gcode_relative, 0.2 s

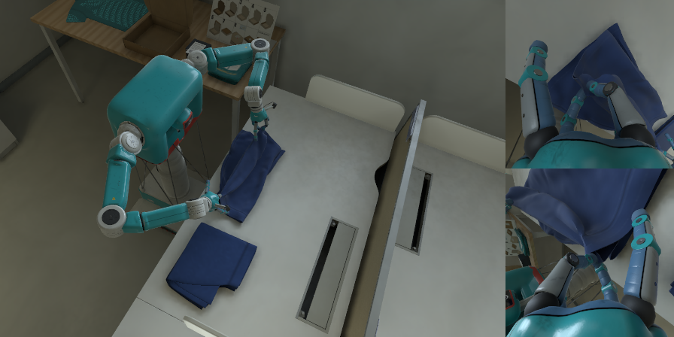R 430 -223 99, 6 70 -71, -57 -56 -60, 0, tips 0 5 118, 75 0 122, 0 10 124, -83 0 119. L 448 206 121, 31 -3 -95, 95 3 31, 0, tips 0 3 122, 76 0 122, 0 -10 121, -75 0 122. Base. Camera 776 -820 1392, -18 52 -84, 91 42 7

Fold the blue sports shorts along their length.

T1 G91 G1 X-7.8 Y-0.1 Z-9.5 A-1.3 B-3.4 C4.0 S0.0
T2 G91 G1 X-9.9 Y1.5 Z-13.0 A0.4 B0.2 C0.5 S0.0
